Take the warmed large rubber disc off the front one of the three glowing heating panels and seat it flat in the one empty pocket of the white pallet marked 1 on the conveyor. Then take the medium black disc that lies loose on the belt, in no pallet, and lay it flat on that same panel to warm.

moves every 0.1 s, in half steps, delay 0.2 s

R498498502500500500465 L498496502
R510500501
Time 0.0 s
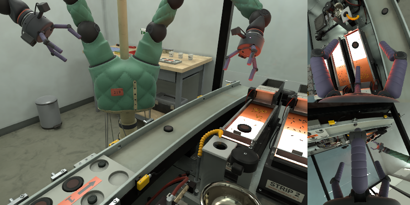C524 R430531423579561493503507600102e381449502 L581550425460570441419503559102e561457518

R528506498498498500500
R560516494492496501500
R589526489486490500500
R613534486478484501500
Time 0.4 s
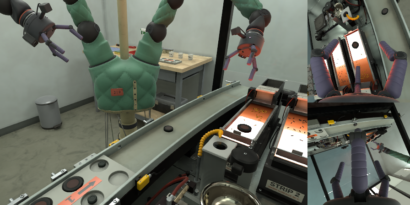C524 R433532422579561493503508600095e382449501 L580550425460570441419503559102e561457518

R627536482470480500500
R631538481464478501500
R635538483462476501500
R635538483460476502500
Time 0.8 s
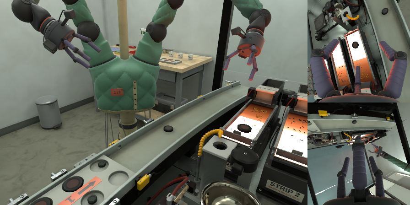C524 R451538419579561493494520598067e386451496 L581550425460570441419503559102e561457518

R635540483460476502500
R635540481460476502500
R635540481460474502500
R635540481460474502500
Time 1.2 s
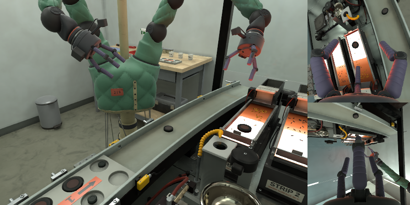C524 R473545416579560491480540589067e394455487 L581550425460570441419503559102e560457518

R635540481460474502500
R635538481460476502500
R635538481460476502500
R635538481460476502500
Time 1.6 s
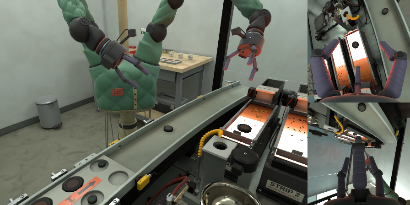C524 R496552413580559490467557575067e406461478 L581550425460570441419503559102e560457518

R635540483462476501500
R635540481462474501500
R635540481460474502500
R633540481460474502500
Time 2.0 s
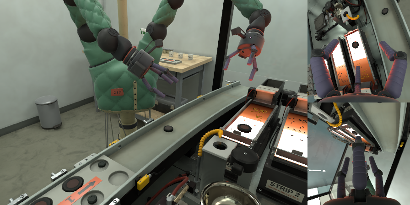C524 R518559409580558489456571556067e421470471 L581550425460570441419503559102e560457518

R633542481460476502500
R633544481460476500500
R631546481460476500500
R627550482466478501500
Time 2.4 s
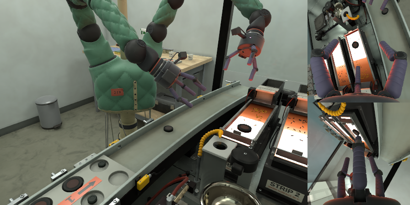C524 R540566406581557489448579532067e437481466 L581550425460570441419503559102e560457519

R621552483472484500500
R603550485482490499500
R579544491
R550528493
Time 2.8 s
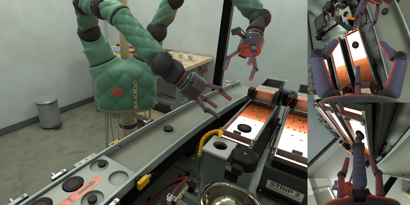C524 R561575403582556489445583511067e453496463 L581550425460570441419503559102e560457519

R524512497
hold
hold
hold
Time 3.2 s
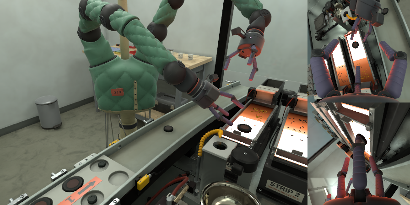C524 R570580402582555488445583508067e461506462 L581550425460570441419503559102e560457519

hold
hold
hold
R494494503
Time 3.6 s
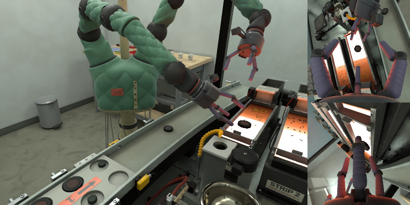C524 R570580402583555488446583508067e462506462 L581550425460570441419503559102e560457519

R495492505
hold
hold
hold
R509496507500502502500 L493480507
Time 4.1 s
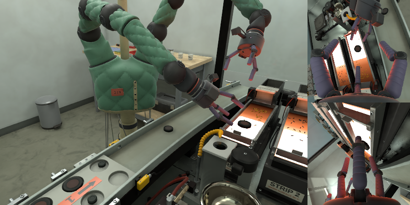C524 R569580402583555488446583508067e461505462 L581550425460570441419503559102e560457519

R524496511500506502500 L486462514
R545496518500510502500 L479436525
R560496522500516502500 L474422532
R564500521499518504500 L476424530
R557508520499516504500 L479438525
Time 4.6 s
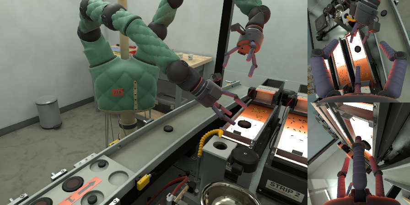C524 R573580403582556486445583510067e464506463 L579545427460570441419503559102e558454521

R540516514498512502500 L488460516
R523520507
R510522503 L494490503
R504520501
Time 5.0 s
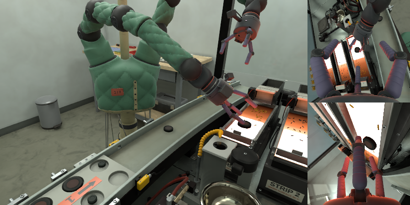C524 R583582406579558479444582514067e472507466 L576535431460570441419503559102e553449527

R500514502
R499508504
L498496502
hold
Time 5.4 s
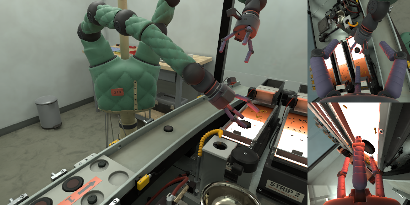C524 R585586406579558478444582515067e474511467 L576534431460570441419503559102e552448527

hold
R496498503500500500480
hold
hold
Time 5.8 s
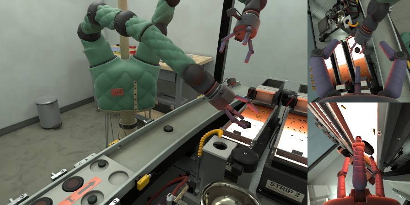C524 R585586406579557478445582515067e474512467 L576534431460570441419503559102e553448527

hold
hold
hold
hold
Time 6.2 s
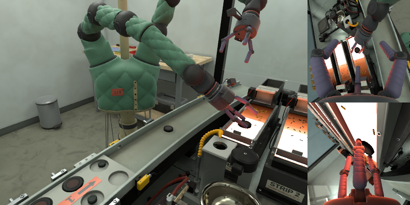C524 R585586406579558478444582515053e474512467 L576534431460570441419503559102e553448527

hold
R496494503500500500504
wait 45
L495494505
L495492505
hold
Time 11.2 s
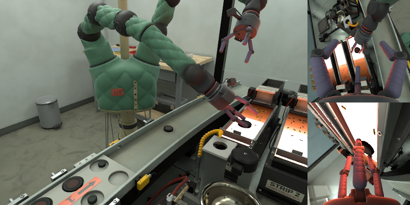C524 R585586406579558478444582515053e474511467 L576534431460570441419503559102e552448527

hold
hold
hold
hold
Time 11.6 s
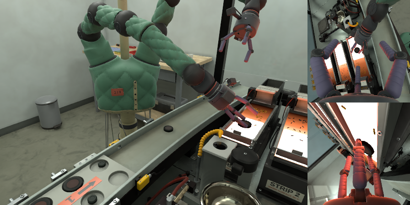C524 R585586406579558478444582515053e474511467 L576534431460570441419503559102e552448528

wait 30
R494476499
R489452492
R479418481
R466396471500502500500
R443392458500508502500
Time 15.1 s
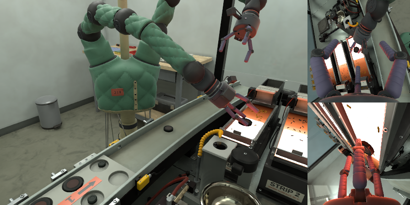C524 R584582405579557477445582515053e473510466 L576534431460570441419503559102e552448528

R422398446500512502500
R398426438500514500500
R382454434500514500500
R369480434500516500500
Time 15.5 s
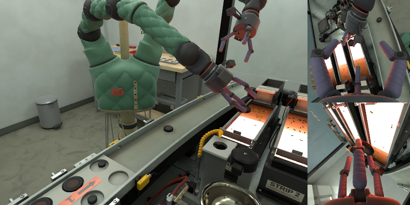C524 R576566397577558474445582518053e467496464 L576534431459570441419503559102e552448528

R365494434500516500500
R364502436500516500500
R364504436500516500500
R364506436500516500500
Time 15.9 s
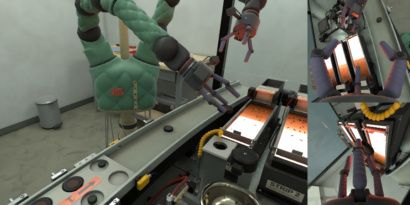C524 R555562386575558467447582522053e454489461 L576534431459570441419503559102e552448528

R363506435500516500500
R363506435500516500500
R365506434500516500500
R366506436500516500500
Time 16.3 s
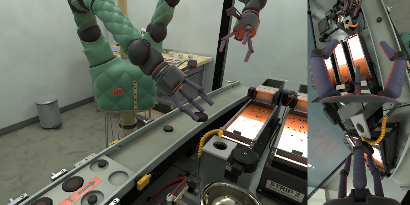C524 R533564375572557461449582527053e442487459 L576534431460570441419503559102e552448528

R365506434500516500500
R365510434500516500500
R367516432500516500500
R369528432500516500500
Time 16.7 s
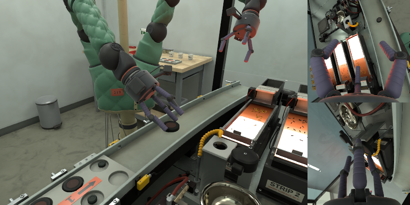C524 R512565364568557455452582531053e430488457 L576534431460570441419503559102e552448528

R375540431500516500500
R390558435500514500500
R409572440500510500500
R435570453
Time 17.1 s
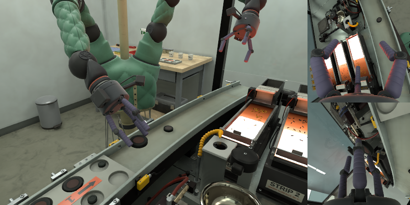C524 R491571352564557449455582536053e421492454 L576534431460570441419503559102e552448528

R459560467
R479536483
R489518495
hold
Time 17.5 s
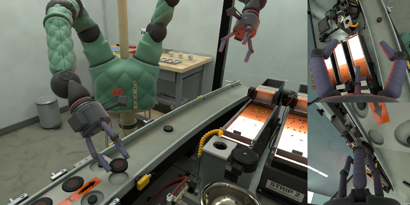C524 R481583344563557447456582537053e417504448 L576534431460570441419503559102e552448528

R496498503
hold
hold
hold
hold
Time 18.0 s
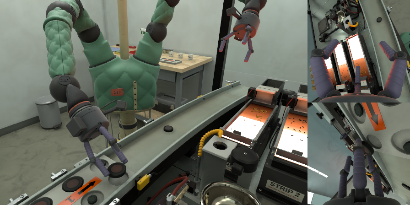C524 R481584344562557447456582537053e417505448 L576534431460570441419503559102e552448528

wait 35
R499506506500502500500
R501516508
R501524508
R501524506
R498520502
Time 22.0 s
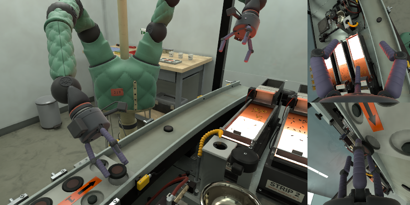C524 R481585344562558447456582537053e418505448 L576534431460570441419503559102e552448528

R496516503
R496512503
hold
R498502502
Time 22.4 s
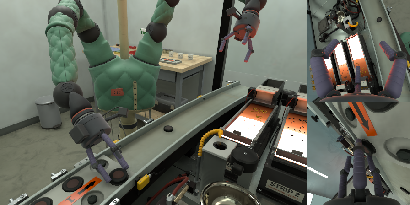C524 R481589344562558447456582538053e418508448 L576534431460570441419503559102e552448528

hold
hold
hold
hold
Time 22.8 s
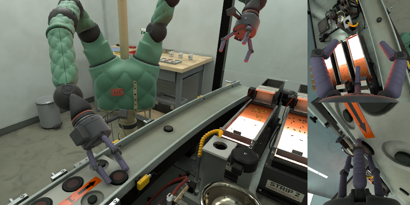C524 R481590344562558447456582537053e418509448 L576534431460570441419503559102e552448528

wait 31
R496496503500500500515
R496496503500500500507
hold
hold
hold
R499500504
hold
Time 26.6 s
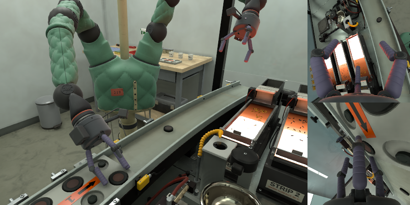C524 R481590344562557446456582537068e418509448 L576534431460570441419503559102e552448528

R497486505
R493470507500500500515
R480444513
R463424523
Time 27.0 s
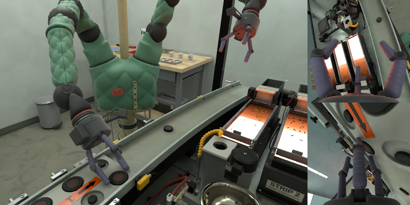C524 R481590344562558447456582538060e418509448 L576534431460570441419503559102e552448528

R441414537
R422414547
R407422554
R399428557
